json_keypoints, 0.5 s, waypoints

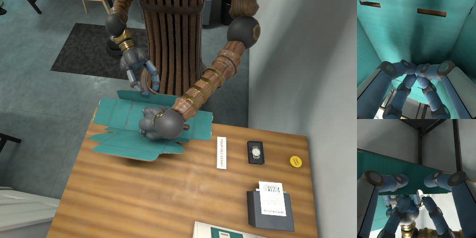R 494 15 872, 62 53 -57, -14 80 58, 48, tips 0 -35 180, 33 0 178, 0 32 179, -33 0 179. L 626 41 822, -30 -43 -85, 57 64 -52, 5, tips 0 10 176, 13 0 178, 0 -14 179, -14 0 179. Base. Camera 881 234 1531, -38 -10 -92, -17 98 -4
{"right": {"points": [419.7, -49.1, 941.2, 499.2, -12.3, 852.5, 489.6, 41.6, 891.9], "thumb": [0.0, -34.7, 179.8], "index": [32.8, -0.2, 178.4], "middle": [0.2, 32.4, 178.9], "ring": [-32.9, 0.3, 178.9]}, "left": {"points": [661.8, 91.8, 924.0, 632.5, 48.4, 815.3, 618.6, 32.7, 828.1], "thumb": [0.0, 10.2, 176.3], "index": [13.3, 0.3, 178.4], "middle": [-0.3, -13.9, 179.2], "ring": [-14.5, -0.3, 179.5]}, "base": [0.0, 0.0, 0.000]}

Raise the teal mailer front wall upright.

{"right": {"points": [470.5, -54.0, 927.8, 555.6, -11.6, 848.1, 544.0, 37.2, 886.8], "thumb": [0.0, -30.3, 178.1], "index": [33.1, -0.2, 178.5], "middle": [0.0, 32.9, 178.5], "ring": [-32.6, 0.2, 178.3]}, "left": {"points": [659.3, 90.4, 910.8, 639.3, 57.1, 794.0, 608.1, 22.1, 822.2], "thumb": [0.0, 41.3, 189.4], "index": [17.0, 11.7, 179.7], "middle": [0.0, -14.1, 179.2], "ring": [-13.2, 0.7, 178.8]}}
